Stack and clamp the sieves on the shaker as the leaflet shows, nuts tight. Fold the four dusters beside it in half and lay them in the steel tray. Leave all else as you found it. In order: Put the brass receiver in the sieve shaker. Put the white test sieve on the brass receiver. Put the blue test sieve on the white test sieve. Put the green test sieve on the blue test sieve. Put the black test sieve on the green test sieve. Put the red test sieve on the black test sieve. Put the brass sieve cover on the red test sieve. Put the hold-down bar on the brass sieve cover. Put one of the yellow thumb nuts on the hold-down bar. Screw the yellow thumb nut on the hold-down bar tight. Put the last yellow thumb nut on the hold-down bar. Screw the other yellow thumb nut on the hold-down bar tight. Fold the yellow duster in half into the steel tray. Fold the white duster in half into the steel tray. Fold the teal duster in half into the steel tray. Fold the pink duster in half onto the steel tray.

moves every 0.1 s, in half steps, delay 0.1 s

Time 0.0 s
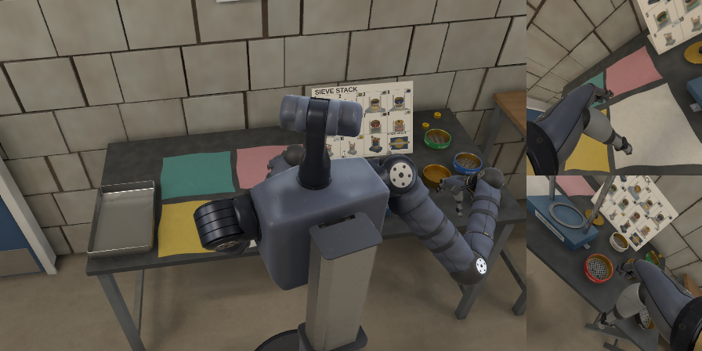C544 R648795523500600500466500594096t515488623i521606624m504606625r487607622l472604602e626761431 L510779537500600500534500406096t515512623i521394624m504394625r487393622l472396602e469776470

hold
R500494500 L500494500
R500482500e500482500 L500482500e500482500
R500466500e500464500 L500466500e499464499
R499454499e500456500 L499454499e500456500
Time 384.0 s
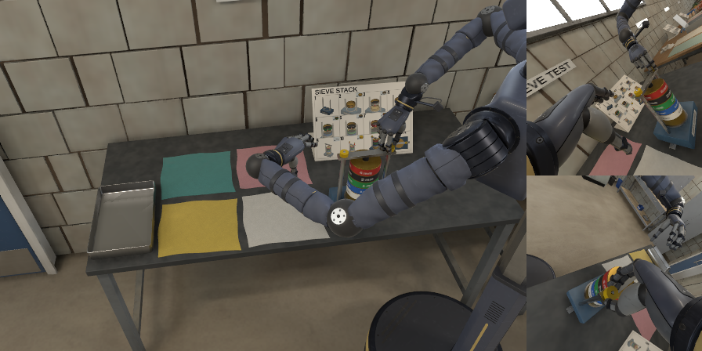C544 R598758553501600500417500444021t514526625i524561625m506562625r490542556l478541551e679677606 L524748529538582543446558439096t515512623i521394624m504394625r487393622l472396602e543718440

R501500499500554500500t505522494
R501500499501554499500
R501500499501554499500
R501500499500554500500
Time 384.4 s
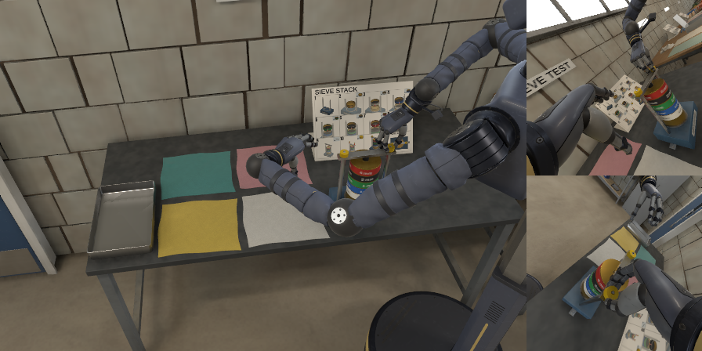C544 R598758553500600500402500481020t514526624i524561625m506563625r490542556l478541551e684688604 L524748529538582543446557439096t515512623i521394624m504394625r487393622l472396602e543718440

R501500499500554500500
R501500499501554499500
R501500499501552499500
R501500499501552499500e471536486
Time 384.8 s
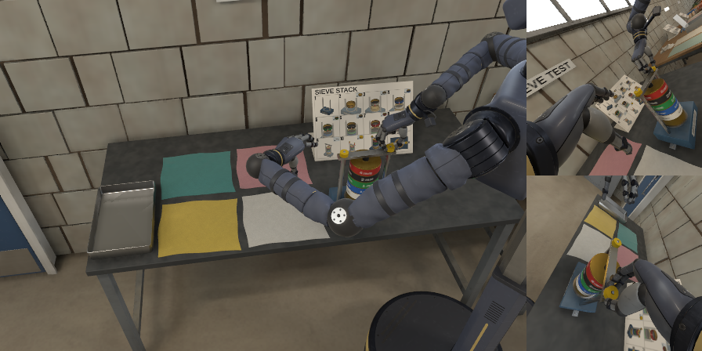C544 R598758554500600499402500521020t515526625i524561625m506563625r490542556l478541551e683698601 L524748529538582543446557439096t515512623i521394624m504394625r487393622l472396602e544718440

R501500499501550499500
R501500499501544499500
R501500499501534499500
R501500499501526499500
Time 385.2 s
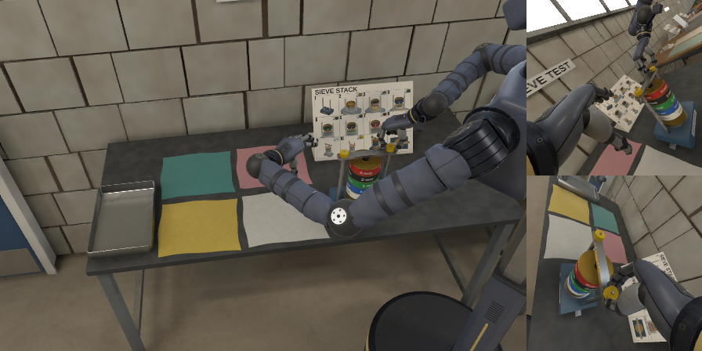C544 R598758554499600500415500553020t515526625i524561625m506563625r490542556l478541551e677704598 L524748529538582543446557439096t515512623i521394624m504394625r487393622l472396602e543718439

R501500499500516497500
hold
hold
R501500499500500500500t503513497i498493498m500493497
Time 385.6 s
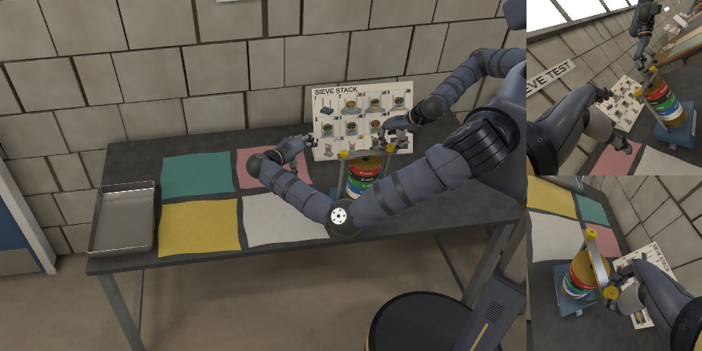C544 R598758554500600500420500561020t515526625i524561625m506563625r490542556l478541551e675705597 L524748529538582543446557439096t515512623i521394624m504394625r487393622l472396602e543718439

Rt500502500i500499500m500499500
Rt500499500i500501500m500501500
Rt500498500i500502500m500502500
Rt500497500i500503500m500503500
Rt500495500i500508500m500507500r500499501l500499501
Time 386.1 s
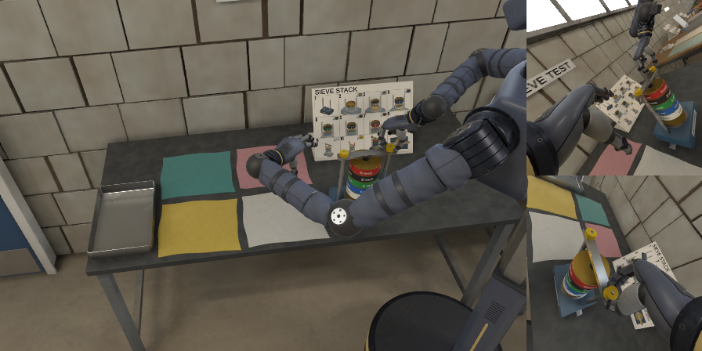C544 R598758554500600500420500561025t514524625i525564626m506565626r490542556l478541551e675706597 L524748529538582543446558439096t515512623i521394624m504394625r487393622l472396602e543718439

Rt500491499i500515499m500514499r500497503l500499504
Rt501493499i499512499m500511499r500498506l500499503
R500500500i499507500m500506500l501499506
Rr500500503l501499504
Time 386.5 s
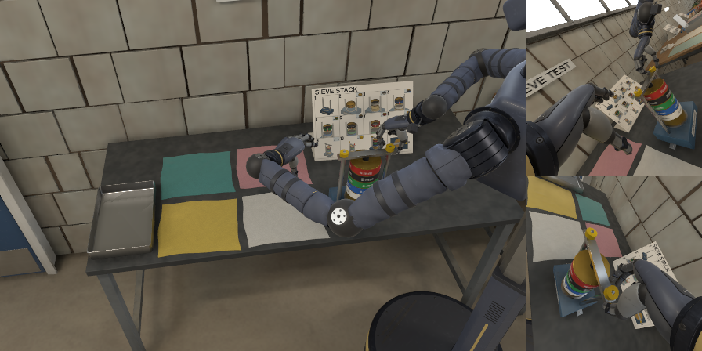C544 R599758554500600500420500561046t515516624i524577625m506578625r490540560l478540554e675706597 L524748529538582543446558439096t515512623i521394624m504394625r487393622l472396602e543718439

R501500499r500500502l501499504
R504500499t500500501i500499500r500500502e497494503
R506500497500496500500r500500502
R504498499500484500500r500500502l500500501
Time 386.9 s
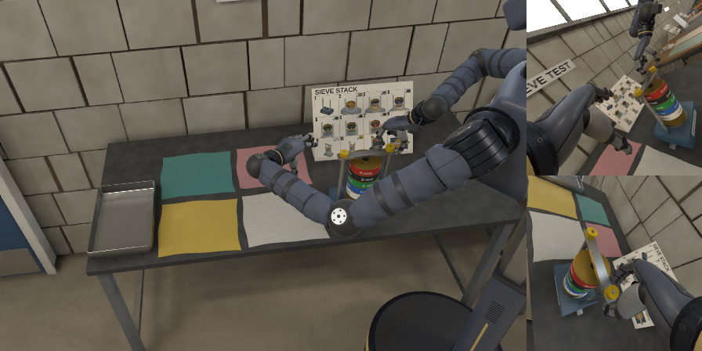C544 R599758553500600500420500560047t515515624i524578626m506578626r490540564l479539559e675705597 L524748529538582543446558439096t515512623i521394624m504394625r487393622l472396602e543718439

R501498499500468500500t500501500r500500502
R500500500500456500500
R500500500500444500500
R500500500500434500500e536450522
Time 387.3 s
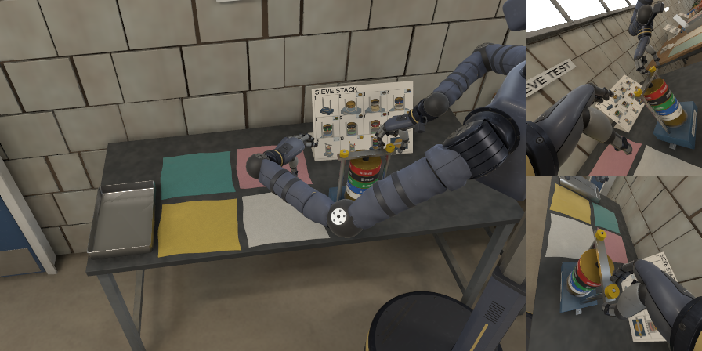C544 R599758553500600500407500537046t515516625i524577625m506578626r490540566l479539560e682699601 L524748529538582543446558439096t515512623i521394624m504394625r487393622l472396602e543718439

R501500501499428501500
R501498501499426501500
R500498500499426499500e495434518
R500500500499428499500
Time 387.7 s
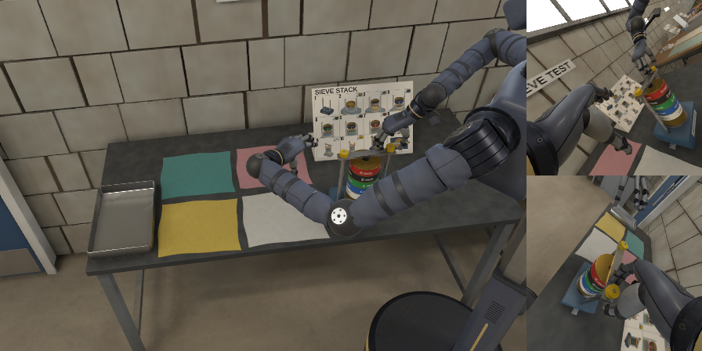C544 R600758553501600500402501483046t515517625i524577625m506578626r490540566l479539560e684686605 L524748529538582543446557439096t515512623i521394624m504394625r487393622l472396602e543718439

R497498500499432501500
R499498501499440501500
R499500501500446500500
R499500501500444500500e477496499
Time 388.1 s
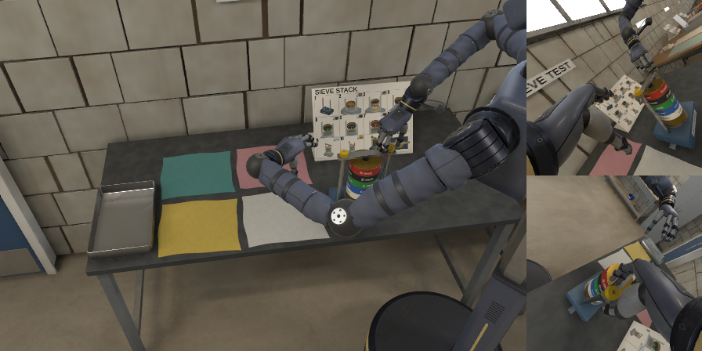C544 R599758553500600500421500438046t515517625i524577625m506578626r490540566l479539560e677673606 L524748529538582543446558439096t515512623i521394624m504394625r487393622l472396602e543718439

R500498500500438500500
R501500499499432499500
R500500500499428499500
R500500497499426501500
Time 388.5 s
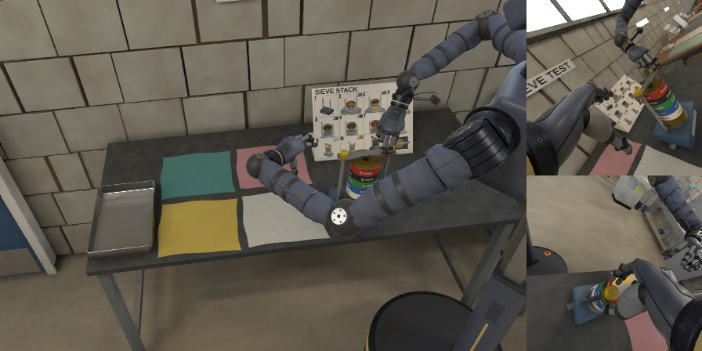C544 R599758554501600501453501412046t515517625i524577625m506578626r490540566l479539560e673678606 L524748529538582543446557439096t515512623i521394624m504394625r487393622l472396602e543718439

R499500499499426501500
R500500500500426500500e439510483
R500500500501424499500
R500500500501428499500e435496478
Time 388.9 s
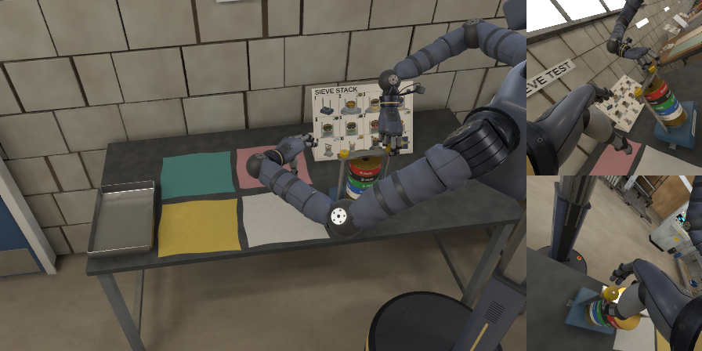C544 R599758553500600500508500400046t515517625i524577625m506578626r490540566l479539560e663682602 L524748529538582543446557439096t515512623i521394624m504394625r487393622l472396602e543718439

R500500500500438500500
R500500500500450500500
R500500500500464500500
R500500500501478501500
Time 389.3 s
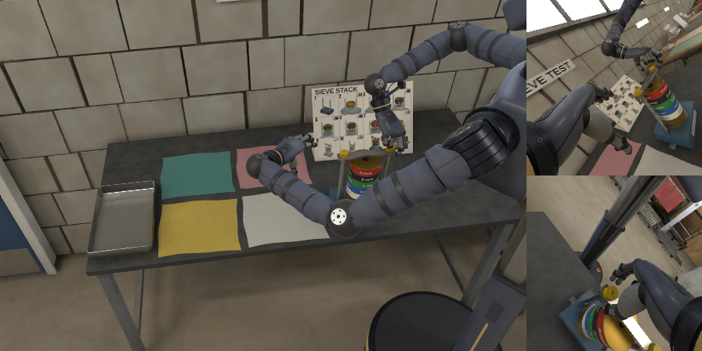C544 R599758553500600500553500415046t515517625i524577625m506578626r490540566l479539560e651682598 L524748529538582543446558439096t515512623i521394624m504394625r487393622l472396602e543718439

hold
R500500500501498499500
hold
hold
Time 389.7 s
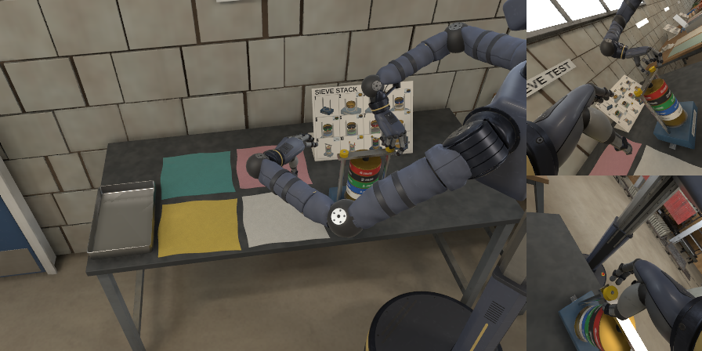C544 R599758553500600500561500421046t515517625i524577625m506578626r490540566l479539560e648682597 L524748529538582543446557439096t515512623i521394624m504394625r487393622l472396602e543718439

Rt500505500i500495500m500495500
hold
Rt500505500i500495500m500495500
Rt500505500i500495500m500495500
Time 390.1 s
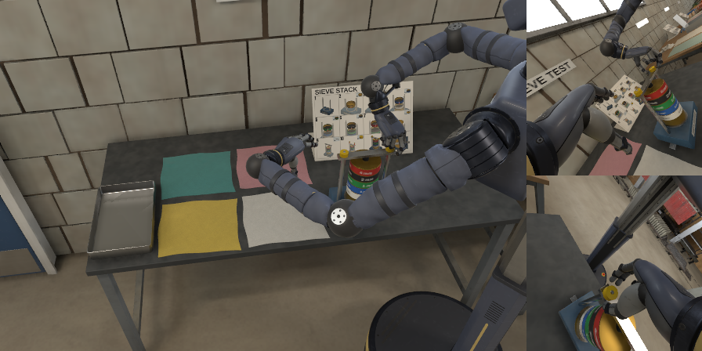C544 R599758553500600500561500421038t515520625i524573625m506573626r490540566l479539560e648682597 L524748529538582543446558439096t515512623i521394624m504394625r487393622l472396602e543718439

Rt500504500i500495500m500495500
Rt500505500i500495500m500495500
Rt499500500i500495500m500495500
Ri500495500m500495500
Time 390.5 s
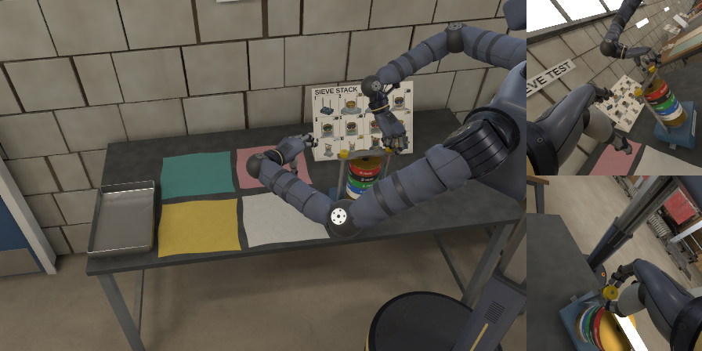C544 R599758553500600500561500421028t515524625i524567625m506568626r490540566l479539560e648682597 L524748529538582543446558439096t515512623i521394624m504394625r487393622l472396602e543718439

Ri500495500m500495500
Ri500494500m500494500
Ri500496500m500494500
Rt500503499i500498499m500499499
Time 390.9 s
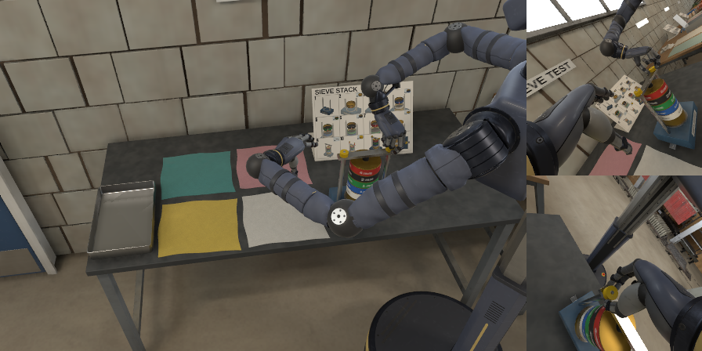C544 R599758553500600500561500421024t515523625i524562626m506562626r490540566l479539560e648682597 L524748529538582543446558439096t515512623i521394624m504394625r487393622l472396602e543718439

Rt501511498i499496498m500497498r500500499l500500499
Rt502519495i499492497m500494496r500500497l501500497
Rt502523494i498489497m500490496
Rt502521495r500500497
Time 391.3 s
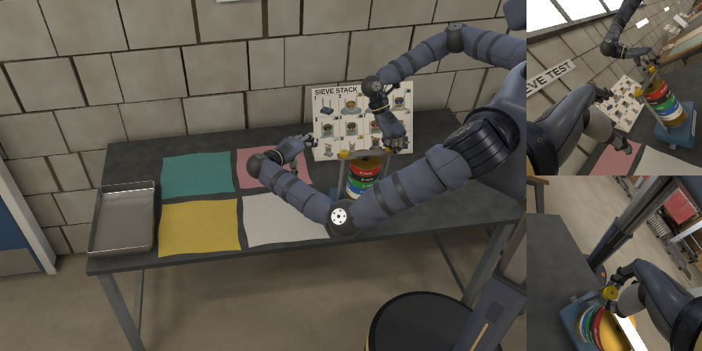C544 R599758553500600500561500421021t515525624i524562625m506561625r490540564l479539558e648682597 L524748529538582543446558439096t515512623i521394624m504394625r487393622l472396602e543718439

Rr500500497l501500497
Ri498488496
Rt502520494r500500497
R503500500500502500500i498489496r500501497l500500498
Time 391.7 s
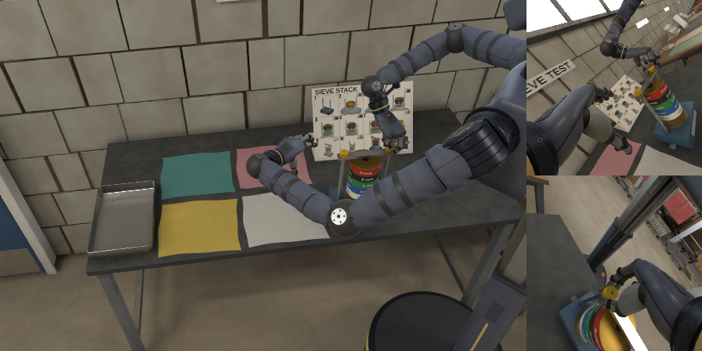C544 R599758553500600500561500421021t514526625i524562626m506561625r490540560l479539555e648682597 L524748529538582543446558439096t515512623i521394624m504394625r487393622l472396602e543718439

R503500500500510500500
R500500500500520500500
R500500500500528500500t504521494r500501498l500501498e519496510
R501500499499536501500
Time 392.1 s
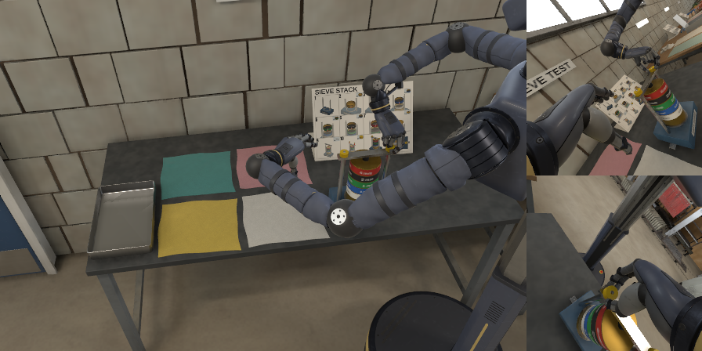C544 R599758553501600500550500413020t514525624i524561625m506561625r490541558l479540553e651682598 L524748529538582543446558439096t515512623i521394624m504394625r487393622l472396602e543718439

R501500499499546501500
R500500500500552500500r499501499l500501499
R501500499500552500500e540498515
R501500499500552500500
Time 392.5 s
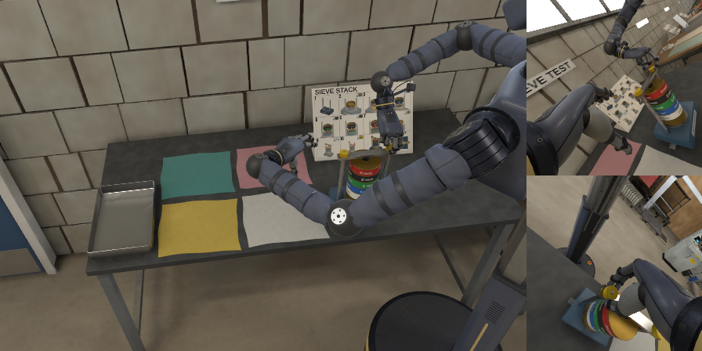C544 R599758553500600500515500401021t514525624i524561625m506561625r490542556l478541551e660682602 L524748529538582543446558439096t515512623i521394624m504394625r487393622l472396602e543718439

R501500499500552500500r500502499l500501500
R501500499500552500500e540490512
R501500499500552500500
R501500499500552500500
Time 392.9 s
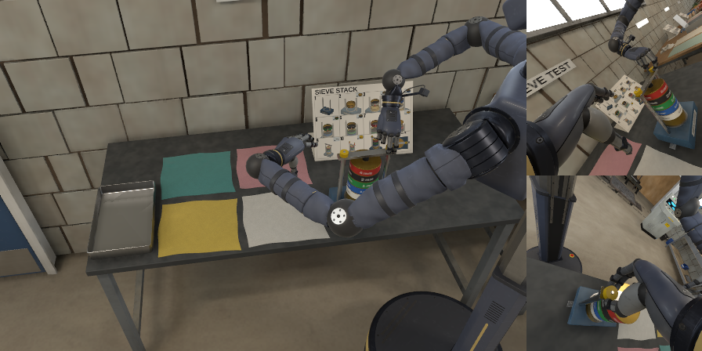C544 R599758553501600500475500403020t514525624i524561625m506561625r490543556l478542551e669680604 L524748529538582543446558439096t515512623i521394624m504394625r487393622l472396602e543718439

R501500499499552501500
R503500500501554501500e528478507
R503500500500554500500
R501500499500552500500t505520494
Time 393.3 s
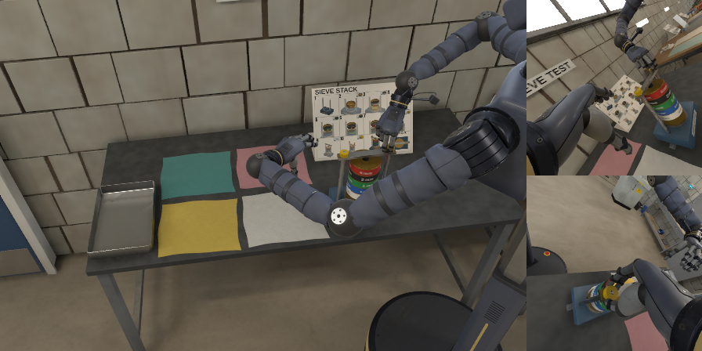C544 R598758553500600500439500421020t514526624i524561625m506561625r490543555l478542551e675676606 L524748529538582543446558439096t515512623i521394624m504394625r487393622l472396602e543718439

R501500499500552500500
R503500497500552500500
R503500497500552500500
R503500497500552500500
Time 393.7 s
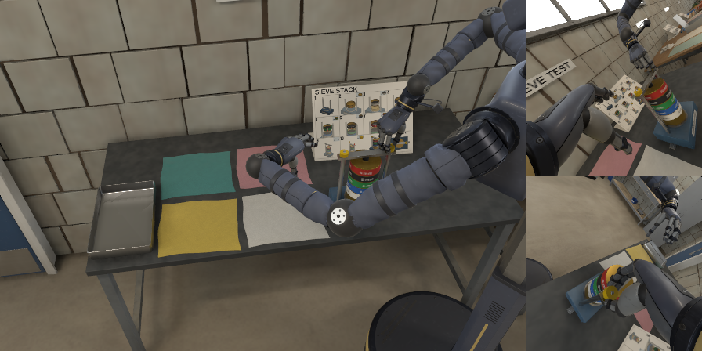C544 R598758554500600500413500451021t514526624i524561625m506561625r490543555l478542551e679677606 L524748529538582543446558439096t515512623i521394624m504394625r487393622l472396602e543718439

R503500497500552500500
R503500497500554500500
R503500497501554499500
R503500497503552500500
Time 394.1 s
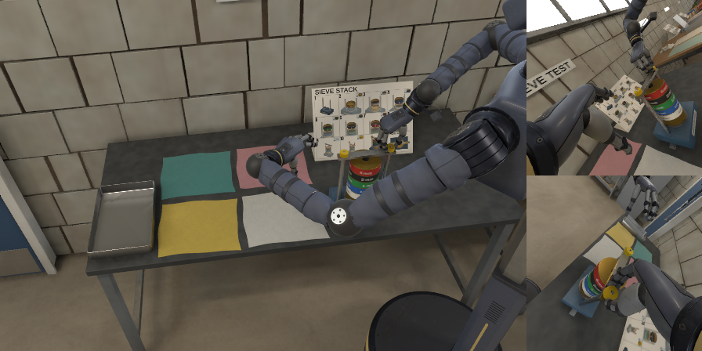C544 R598758554501600499401500489020t514526624i524562626m506561625r490543555l478542551e684688604 L524748529538582543446558439096t515512623i521394624m504394625r487393622l472396602e543718439

R502500496501552501500e489538488
R502500496500554500500
R500500497500554500500
R502500496501552499500t506520494m499490495
